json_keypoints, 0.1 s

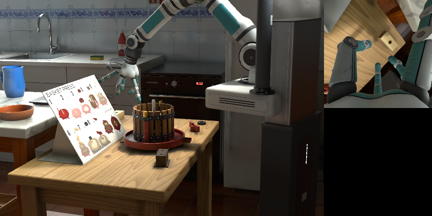R 713 91 164, 32 4 -94, 20 -98 2, 59, tips 0 -38 147, 113 -37 129, 22 31 147, -22 30 147, -113 -37 129. Base. Camera -782 1650 578, 61 -76 -23, -78 -62 -2
{"arm": {"points": [674.3, 86.1, 277.9, 705.2, 130.2, 163.5, 721.2, 52.6, 165.4], "thumb": [0.0, -38.0, 146.7], "index": [113.2, -36.5, 128.9], "middle": [21.8, 30.5, 146.9], "ring": [-22.0, 30.2, 146.6], "little": [-112.8, -36.9, 129.2]}, "base": [0.0, 0.0, 0.000]}

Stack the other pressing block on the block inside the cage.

{"arm": {"points": [698.9, 79.6, 264.5, 733.9, 122.9, 151.0, 728.5, 43.3, 147.0], "thumb": [0.0, -38.4, 146.5], "index": [113.3, -36.5, 129.2], "middle": [22.1, 30.8, 147.0], "ring": [-22.3, 30.4, 146.7], "little": [-111.9, -36.6, 129.8]}}
